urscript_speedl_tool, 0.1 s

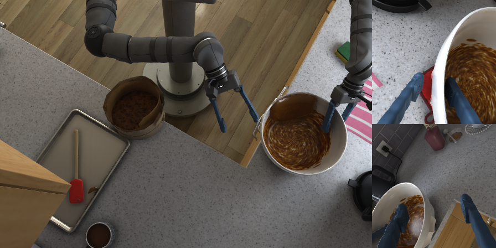R 169 969 269, 43 58 -69, -88 42 -20, 90. L 530 1124 294, -11 79 -60, -95 -27 -17, 36. Camera 2120, 0 97 26, 100 0 0

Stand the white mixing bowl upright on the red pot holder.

speedl(in_tool([0.000, 0.000, 0.000, 0.00, 0.00, 0.00]), a=5) # right
rq_move(70) # right
speedl(in_tool([0.016, -0.004, -0.022, -0.02, 0.00, -0.14]), a=5) # left
rq_move(169) # left
